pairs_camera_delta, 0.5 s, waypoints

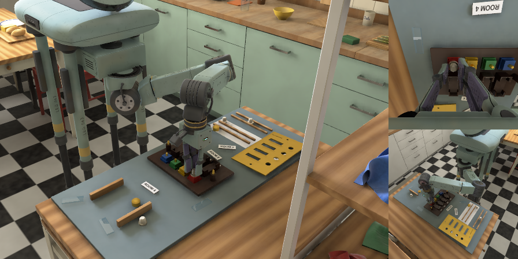R 2 113 1146, -1 86 52, -68 -39 63, 22. Base. Camera 770, 1 -85 -53

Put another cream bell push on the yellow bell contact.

position x=-25 y=-10 z=-43 rotation rx=+0.4 ry=+0.0 rz=-0.1 grip=+10 | base forward=+0 left=+0 turn_left=+0.0
